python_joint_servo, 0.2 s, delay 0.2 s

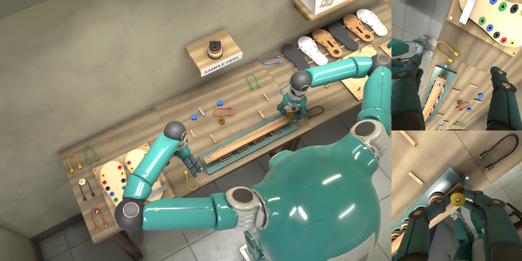R joints 78 69 -55 132 86 -94 -151, 363 -186 91, 0 0 -100, -63 -78 0, 20, tips 0 -19 146, 12 19 147, -12 19 146. L joints 85 95 -61 130 -81 84 79, 373 302 143, 0 0 -100, 92 38 0, 126, tips 0 75 146, 12 -74 147, -12 -74 147. Torso joints 437. Base. Camera -198 455 1475, 44 -17 -88, -46 -88 -6
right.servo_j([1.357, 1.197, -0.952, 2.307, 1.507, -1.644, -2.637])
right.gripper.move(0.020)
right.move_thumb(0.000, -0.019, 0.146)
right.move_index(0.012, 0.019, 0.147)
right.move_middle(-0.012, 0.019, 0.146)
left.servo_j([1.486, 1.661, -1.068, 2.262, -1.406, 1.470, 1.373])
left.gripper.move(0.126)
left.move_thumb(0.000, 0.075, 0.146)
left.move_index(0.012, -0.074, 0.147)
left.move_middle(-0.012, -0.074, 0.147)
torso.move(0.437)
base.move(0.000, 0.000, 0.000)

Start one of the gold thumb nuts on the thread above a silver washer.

right.servo_j([1.359, 1.197, -0.951, 2.308, 1.510, -1.645, -2.637])
right.gripper.move(0.032)
right.move_thumb(0.000, -0.026, 0.146)
right.move_index(0.012, 0.026, 0.147)
right.move_middle(-0.012, 0.026, 0.147)
left.move_thumb(0.000, 0.074, 0.146)
